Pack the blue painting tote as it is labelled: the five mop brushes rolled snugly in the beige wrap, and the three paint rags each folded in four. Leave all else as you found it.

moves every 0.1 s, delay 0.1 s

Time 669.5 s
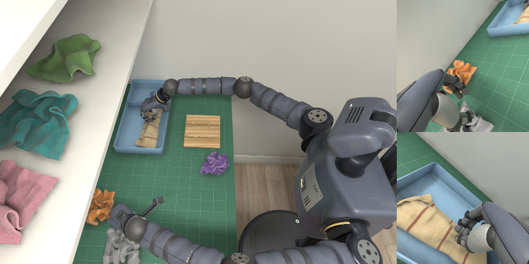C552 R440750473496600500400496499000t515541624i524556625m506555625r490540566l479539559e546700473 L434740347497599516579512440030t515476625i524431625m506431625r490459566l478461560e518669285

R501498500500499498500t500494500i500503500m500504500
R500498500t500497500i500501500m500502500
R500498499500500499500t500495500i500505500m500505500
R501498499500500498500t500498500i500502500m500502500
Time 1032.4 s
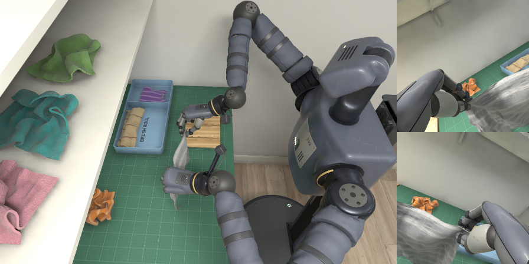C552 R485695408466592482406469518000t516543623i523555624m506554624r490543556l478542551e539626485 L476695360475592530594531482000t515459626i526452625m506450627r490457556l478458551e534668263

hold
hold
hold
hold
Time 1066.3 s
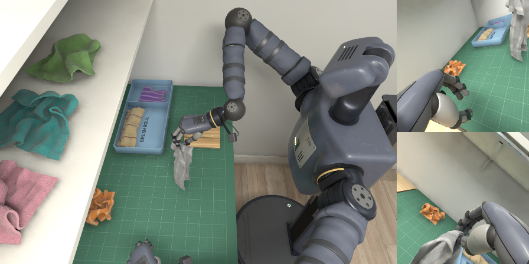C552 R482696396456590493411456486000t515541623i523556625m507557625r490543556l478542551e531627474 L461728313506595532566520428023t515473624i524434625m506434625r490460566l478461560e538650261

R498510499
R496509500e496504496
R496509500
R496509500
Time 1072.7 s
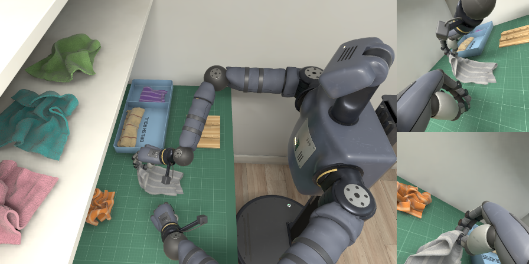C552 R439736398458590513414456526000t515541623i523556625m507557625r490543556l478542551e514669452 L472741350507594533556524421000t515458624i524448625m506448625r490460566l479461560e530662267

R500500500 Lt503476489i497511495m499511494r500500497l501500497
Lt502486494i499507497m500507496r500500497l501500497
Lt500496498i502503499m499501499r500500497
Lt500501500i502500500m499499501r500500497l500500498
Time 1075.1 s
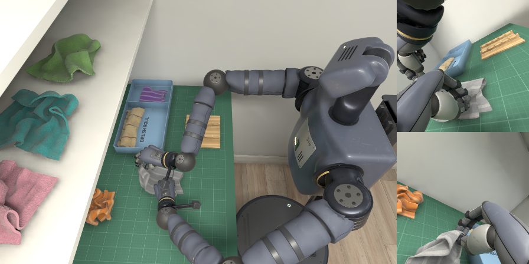C552 R441736399456588519419452535000t515541623i523556625m507557625r490543556l478542551e513671448 L470755384503591542524540412000t515456623i523447625m506449625r490459560l478460554e518686288

L500506505
R502500500500501501500 L500507505
R502500500501501501500 L499507504
R502500500501501501500 L500507504
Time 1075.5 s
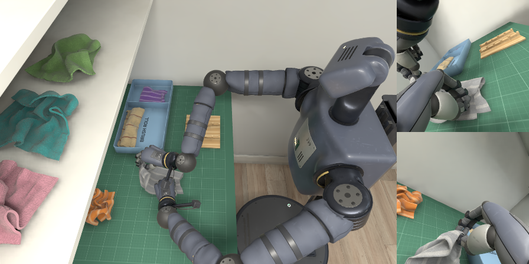C552 R442736399455587520421451536000t515541623i523556625m507557625r490543556l478542551e513671448 L470757386503591542524540412000t515456623i523447625m505449625r490459560l478460554e518688291

L500504503t501491497i499505498m500504498r500500501l501500501
L500502501t503477489i497512495m500511494
Lt505465480i496518491m499517489r500499499l500499499
Lr500499497l500500498
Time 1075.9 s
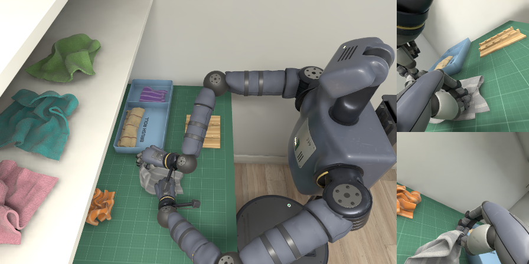C552 R442736399455587521421450536000t515541623i523556625m507557625r490543556l478542551e513672447 L470759387503591542525540412000t515454623i523447625m506450625r490459561l479460555e518690292

Lt504469481m498515490l500500498
R501500500 L501500500r500499497l500499498
R502500500 L503500500l500499498
R503499500 L504500500r500499498
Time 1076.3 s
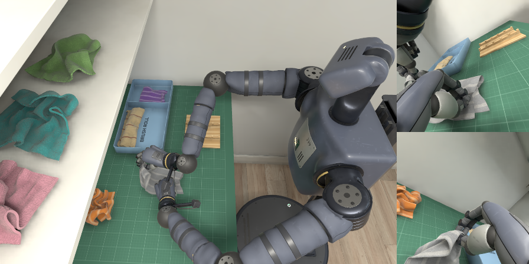C552 R442736399455587521421450536000t515541623i523556625m507557625r490543556l478542551e513672447 L470759387503591542525540412000t515451622i522447625m506451624r490458558l478459553e518690292

R503499500 L504500500
R503499500 L504499501
R503500500 L504500501
R502500500 L504500500
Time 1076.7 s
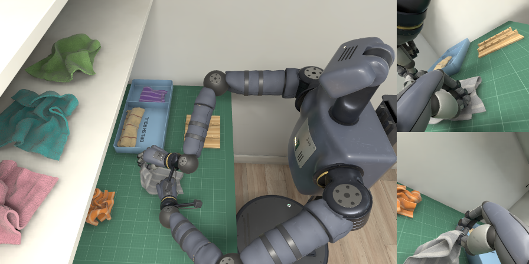C552 R444736399455587521421450536000t515541623i523556625m507557625r490543556l478542551e513671448 L471759387503591542524540412000t515451622i522447625m506451624r490457556l478458551e518690291

R502500500 L505500500
R503500500 L505499501
R503500500 L504499501
R503500500 L504500501
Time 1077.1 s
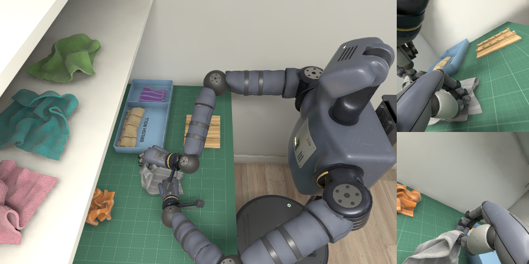C552 R444736399455587521421450536000t515541623i523556625m507557625r490543556l478542551e513672448 L473759387503591542524540412000t515451622i522447625m506451624r490457556l478458551e518690290

R503500500 L504500500
R503500500e500497500 L504500500
R503500500e500497500 L504500500
Re500498500 L504500500
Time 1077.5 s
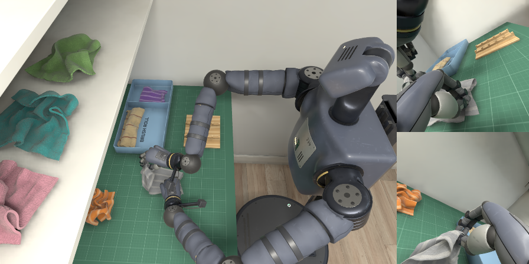C552 R446736399455587521421450536000t515541623i523556625m507557625r490543556l478542551e513671448 L475759387503591542525540412000t515451622i522447625m506451624r490457556l478458551e519689289

R503500500 L504500500
L503499501
hold
hold
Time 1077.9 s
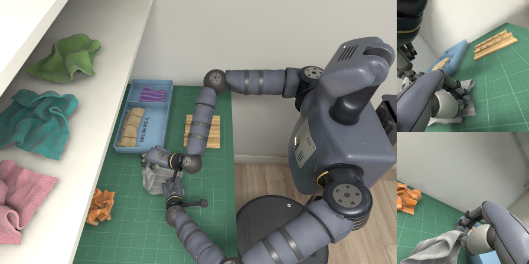C552 R447736399455587521421450536000t515541623i523556625m507557625r490543556l478542551e513671448 L477759387503591542525540412000t515451622i522447625m506451624r490457556l478458551e519689289

hold
hold
R499499501500498500500 L497499500501502501500i497519491
R498499501499497499500 L495497500502503501500t504476486i497516493m499512493r500500501l500500501
R497499502499496499500 L493496500502503500500t501493496i500506497m500502498r500502504l500500503
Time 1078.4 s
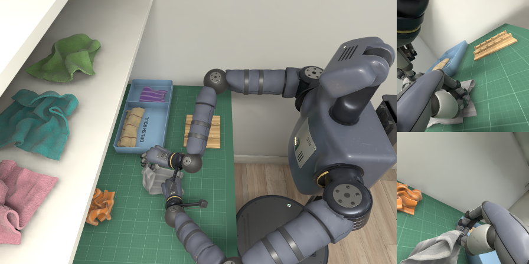C552 R446735399454587520421450535000t515541623i523556625m507557625r490543556l478542551e513671449 L476759387503590543523541412000t515451622i522446625m506451624r490457556l478458551e519689289

R497498501499496499500 L493496500502503500500t500507501i502500499m500495501r500502508l501502504
R498498501500496498500 L493496501503502501500t500516502i503492500m501487501r500501505l501502507
R498499501500496498500 L494497500502502501500t499511502i501497500m501493501r500500502
R498499501499496499500 L494498500501502500500t499512502i500493500m500491501r500500502
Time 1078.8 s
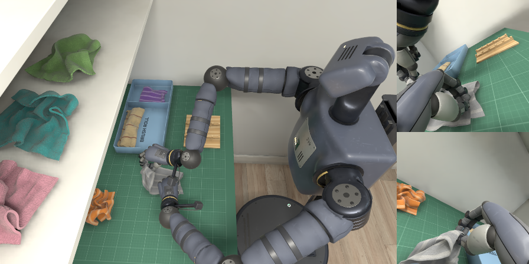C552 R445735400456588517417452530000t515541623i523556625m507557625r490543556l478542551e514669451 L473757388504589546519545413002t515460623i523442625m506443625r490459563l479461557e519691290

R498499501499497499500 L494500500t500506501i500497500
R498500501500498499500 L495502500
R498500502500498499500 L496503499m500499500r500500502
R498500501 L496503499
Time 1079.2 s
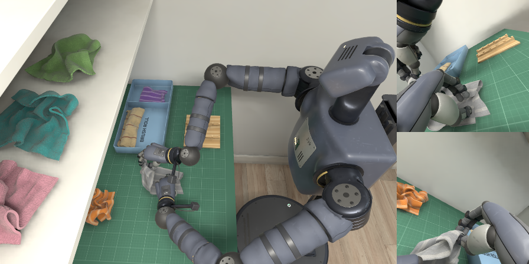C552 R444735400456589514416454527000t515541623i523556625m507557625r490543556l478542551e514668454 L470757388505588546518545412015t515468624i524438625m506438625r490459564l478461559e518692292

R499499501499499500500 L497503500r500501501
R499500501500499500500 L498502500
hold
Lt498502500
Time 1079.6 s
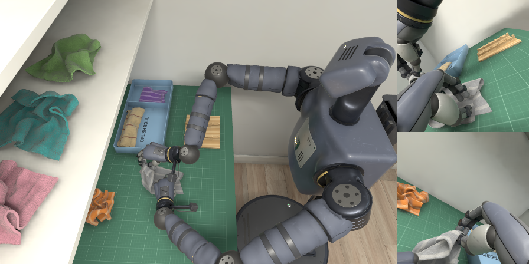C552 R444735400456589513415454526000t515541623i523556625m507557625r490543556l478542551e514668455 L469758387505588546518545412014t516467624i524438625m506438625r490460566l479461559e518693293

R500500499 Lt498503500
hold
hold
Lt497504501
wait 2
L501501500t497504501
R501500500 L501502500
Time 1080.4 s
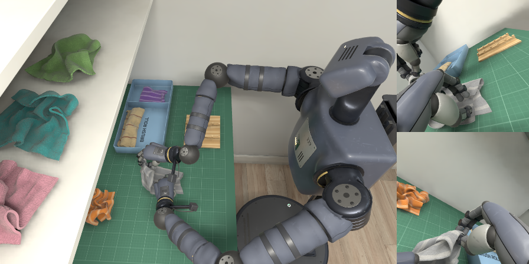C552 R444735400456589513415454526000t515541623i523556625m507557625r490543556l478542551e514668455 L469758388505588546518545412015t516468624i524438625m506438625r490460566l479461559e518693293

L502502499
R501500500 L503502499t498504501
R501500500 L503502500t498505501
R502500500 L504502500t500506501
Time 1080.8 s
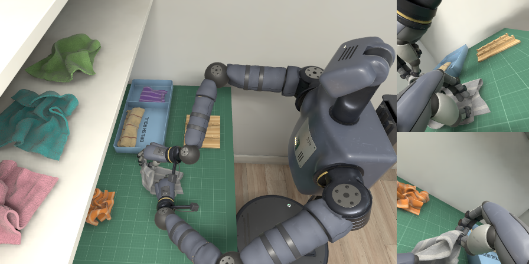C552 R444735400456589513415454526000t515541623i523556625m507557625r490543556l478542551e514668455 L470758388505588547518545413014t513467624i524438625m506438625r490460566l479461559e518693293

R503500500 L505502500t501506502
L505502500
R502500500 L505503500500501500500t503506502
R503500500 L506503500
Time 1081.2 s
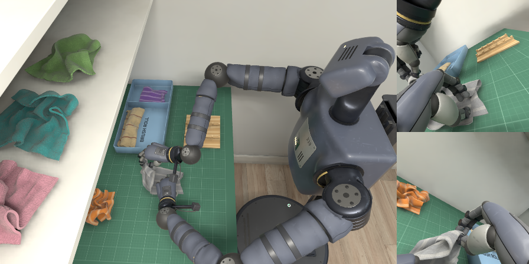C552 R445735400456589513415454526000t515541623i523556625m507557625r490543556l478542551e514668455 L471758388505588547518545413015t512468624i524438625m506438625r490460566l479461559e519692292

R503500500 L507503500t504506501
R502500500e500496500 L506503501t505507501
R502500500 L506503501
R502500500 L506503500
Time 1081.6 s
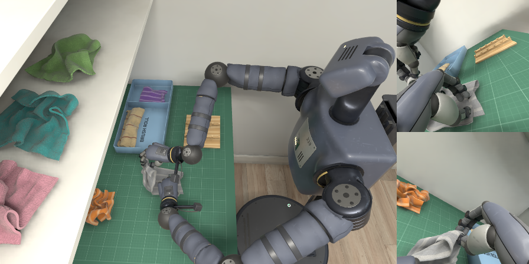C552 R446735400456589513415454526000t515541623i523556625m507557625r490543556l478542551e514668455 L473758388505588547517545412015t513468624i524438625m506438625r490460566l479461559e519692291

R502500500 L506503500t504506501
R502500500 L506503501
R503499500 L506503501
L506503500
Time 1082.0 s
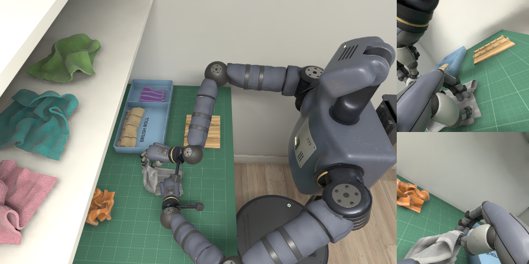C552 R447735400456589513415454526000t515541623i523556625m507557625r490543556l478542551e514667455 L475758388505588547517545412016t515469624i524438625m506438625r490460566l479461559e519692290

R502500500 L506503500
R502500500 L506503500
hold
Lt502506502
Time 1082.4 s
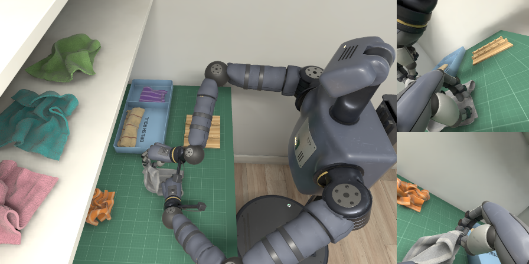C552 R448735400456589513415454526000t515541623i523556625m507557625r490543556l478542551e514667456 L477758388505588547517545412015t515469624i524438625m506438625r490460566l479461559e520692289

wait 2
Lt502507502
hold
L502501500
R499498499 L502498498t502507501
R499497499 L501496496
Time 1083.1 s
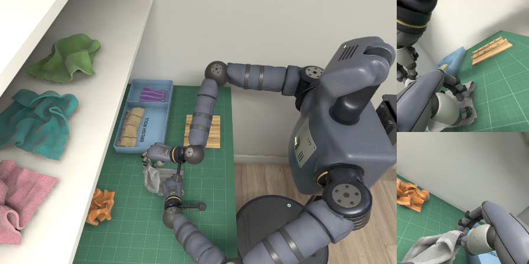C552 R448735400456589513415454526000t515541623i523556625m507557625r490543556l478542551e514667456 L477758388505588546517545412016t515469625i524438625m506438625r490460566l479461559e520692289

R499497498 L500494494500499500500
R499498498500499500500 L500493488t500502500
R499498498 L500493480500498500500t498496499
R499498499500499501500 L499493476500497500500t498495499
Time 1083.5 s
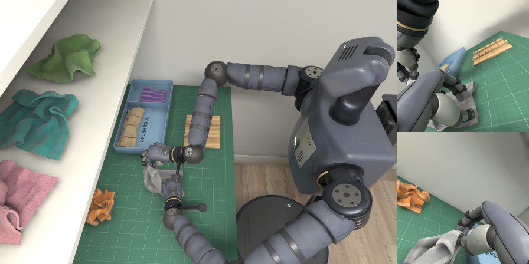C552 R448734399456589513415454525000t515541623i523556625m507557625r490543556l478542551e514667455 L477756385504588546518545412022t517475626i524438625m506438625r490460566l479461559e521690286

R499498498500499501500 L499493476500497500500t498495499
R499498498 L499493476499498499500
R499498498500498500500 L499493476499498499500
R500499499 L498493477499497499500
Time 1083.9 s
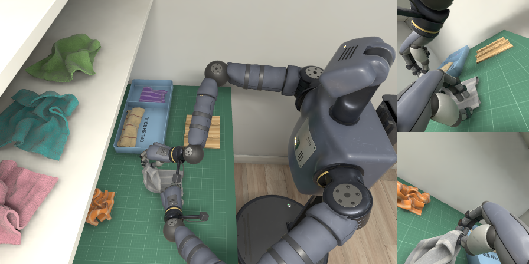C552 R447733399455589513415454524000t515541623i523556625m507557625r490543556l478542551e514667455 L477753375503589546522544413017t515470625i524438625m506438625r490460566l479461559e525687278

R501500499500499501500 L497493477498496499500
R502500498500499501500 L495493477497496497500
R502500498500498500500 L493494477496495496500
R502501498 L493493477496495496500
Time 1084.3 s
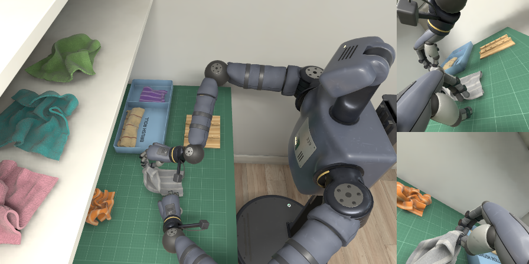C552 R447733398454588512415453522000t515541623i523556625m507557625r490543556l478542551e514667456 L475750364503590544527541413016t515469625i524438625m506438625r490460566l479461559e528682272

R503501498500499500500 L493493478496495496500
R503501498500499500500 L493493478496494496500
R503501498500499500500 L493493478496494496500
R502501499500499500500 L496495485497496497500
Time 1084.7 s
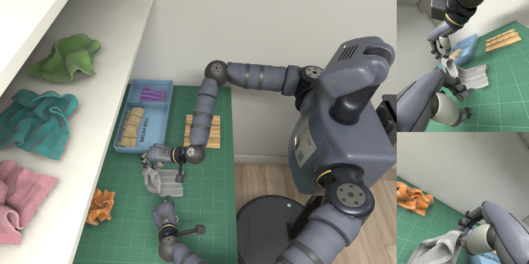C552 R448733397454588511414453520000t515541623i523556625m507557625r490543556l478542551e514667456 L472747354505592539537534414016t515469625i524438625m506438625r490460566l479461559e530675269

hold
L500500500
hold
hold
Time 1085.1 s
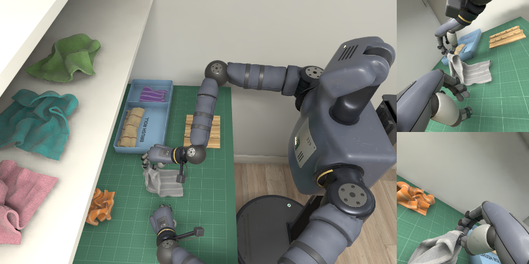C552 R449733397454588510414453520000t515541623i523556625m507557625r490543556l478542551e514667456 L471746350506593536541531414016t515469625i524438625m506438625r490460566l479461559e530673268

hold
R504501500
R508502499e500500500
R509504499500500501500e500500500
R509503499e500501500
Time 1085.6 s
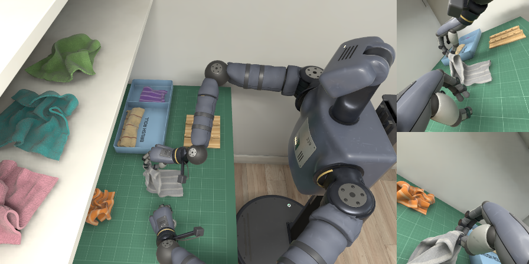C552 R450734396454588510414453520000t515541623i523556625m507557625r490543556l478542551e514667456 L471746350506593536541531414016t515469625i524438625m506438625r490460566l479461559e530673268

R509503499e500501500
R509504499
R509504499
R509505499501500501500
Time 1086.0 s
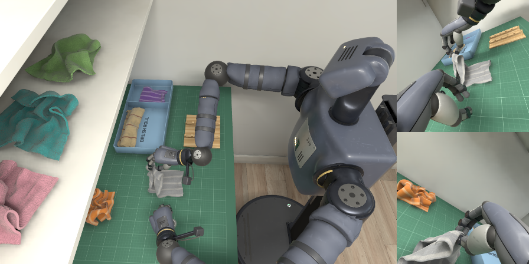C552 R454735396453588510414452520000t515541623i523556625m507557625r490543556l478542551e514667456 L471746350506593536541531414016t515469625i524438625m506438625r490460566l479461559e530673268

R508505499
R508505499
R508506500
R508507500500500501500
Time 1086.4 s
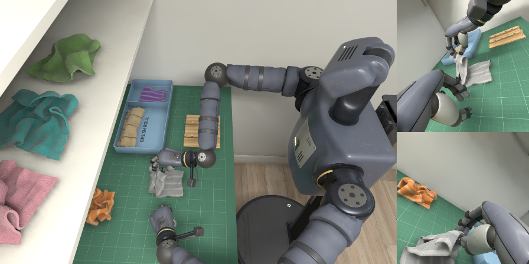C552 R458737396452587511415451519000t515541623i523556625m507557625r490543556l478542551e514669456 L471746350506593536541531414016t515469625i524438625m506438625r490460566l479461559e530673268

R508506500
R507505499
R507506499
R507506500
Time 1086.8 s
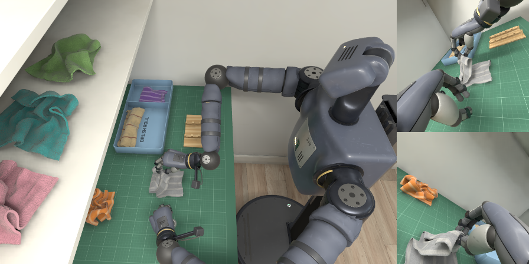C552 R461740395452587511415450519000t515541623i523556625m507557625r490543556l478542551e514671455 L471746350506593536541531414016t515469625i524438625m506438625r490460566l479461559e530673268

R505504500
hold
hold
hold
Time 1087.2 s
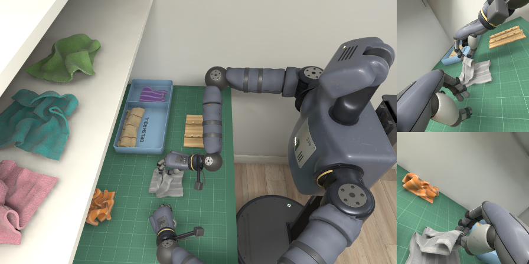C552 R463742395452587511415450519000t515541623i523556625m507557625r490543556l478542551e515673455 L471746350506593536541531414016t515469625i524438625m506438625r490460566l479461559e530673268

hold
R494496500500499500500 L493499498499500499500
R488492501500499499500 L486498496498500499500
R486491502499499498500 L483498495497500499500
R486491501499499498500 L483499495
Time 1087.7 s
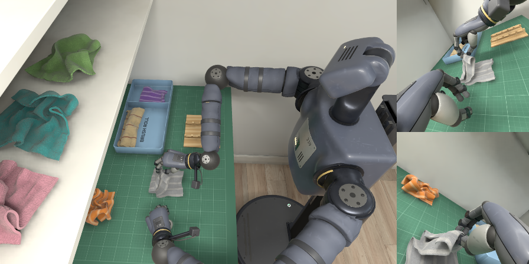C552 R460740395452587510415451518000t515541623i523556625m507557625r490543556l478542551e515672456 L467745349507594535541529414016t515469625i524438625m506438625r490460566l479461559e529673269

R487491501500499498500 L483498494498500499500
R487492501500498498500 L483498494497500499500
R486494501 L483498496497500499500
R486496501499499498500 L483499498498500499500
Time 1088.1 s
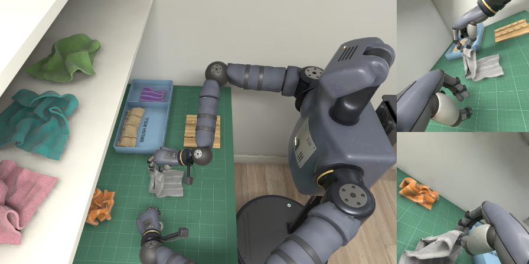C552 R454736396455589509413454517000t515541623i523556625m507557625r490543556l478542551e515669458 L460745346508595531541525412016t515469625i524438625m506438625r490460566l479461559e525672273

R486498501499499497500 L483499498498500499500
R486499501499499497500 L484499499498500499500
R487500501499499498500e500497500 L484500499498500499500
R487501502500499498500e499498497 L484500500498500500500
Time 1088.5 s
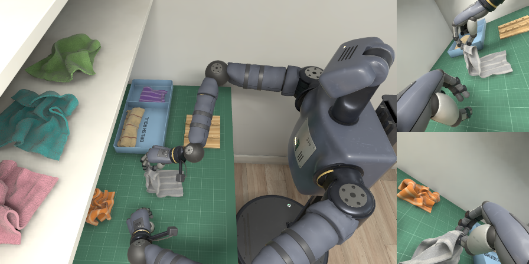C552 R448736396458591507411458516000t515541623i523556625m507557625r490543556l478542551e515668458 L453744346510595528542522412016t515469625i524438625m506438625r490460566l479461559e521672279

R486501502500499498500e500498499 L484500500498500500500
R486501501499498498500e499499497 L484500500498500499500
R488503501499498497500e499500497 L485500500498500499500
R489504501500499497500 L486501501498500499500
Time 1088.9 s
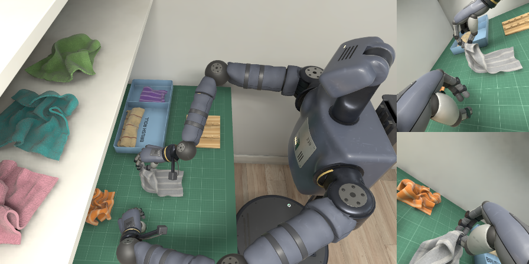C552 R442737397461592506409461514000t515541623i523556625m507557625r490543556l478542551e515667457 L446745346511596526542519411016t515469625i524438625m506438625r490460566l479461559e517673286

R489504501500499496500 L488500501498500500500
R490506501499499496500 L491501501
R491507501499499496500 L492501500499500500500
R492507500499499496500 L492501501499500499500
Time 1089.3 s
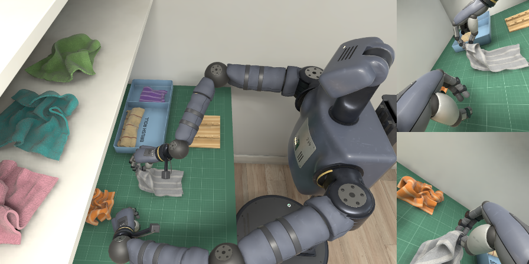C552 R437739397467594504407467513000t515541623i523556625m507557625r490543556l478542551e514668456 L441745346512596524542517411016t515469625i524438625m506438625r490460566l479461559e514675293

R492507500499499496500 L492501502
R492508500499499496500 L492502502499500500500
R492508501500499496500 L492501501498500500500
R492507501500499496500 L493501501
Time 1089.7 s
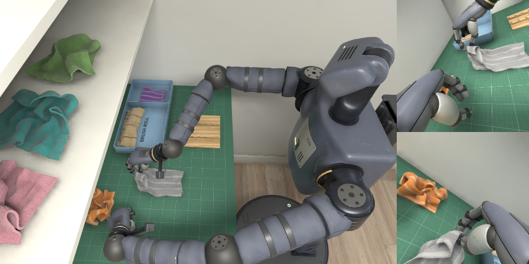C552 R434743397473596503405473512000t515541623i523556624m507557625r490543556l478542551e514670454 L437746346513597522542515410016t515469625i524438625m506438625r490460566l479461559e511677299

hold
R499501500 L499500500
hold
hold
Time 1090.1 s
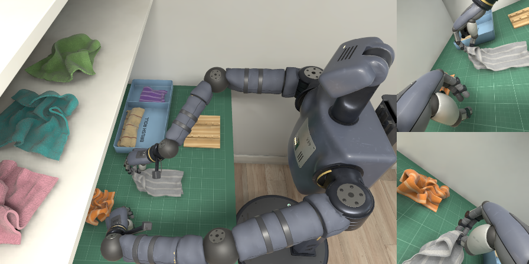C552 R432744397476597503404476512000t515541623i523556624m507557625r490543556l478542551e514671452 L436746346513597521542514410016t515469625i524438625m506438625r490460566l479461559e510679303

R505500500500502502500
R509499499501505503500
R511499498501506504500 L500500500
R511498498501506505500e499498496
